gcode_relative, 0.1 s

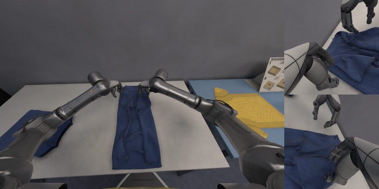R 660 -11 93, -1 0 -100, 60 80 0, 40, tips 14 23 134, 25 79 136, 6 79 136, -12 79 132. L 661 187 100, 0 0 -100, -87 50 0, 40, tips 14 -23 134, 25 -79 136, 6 -79 135, -11 -80 132. Base. Head 0 46. Camera 137 1 645, 69 0 -72, 0 -100 0

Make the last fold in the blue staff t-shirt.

T1 G91 G1 X13.0 Y-2.3 Z0.0 A0.1 B0.0 C-3.3 S40.6
T2 G91 G1 X10.9 Y1.1 Z-1.3 A0.2 B0.0 C1.8 S40.2
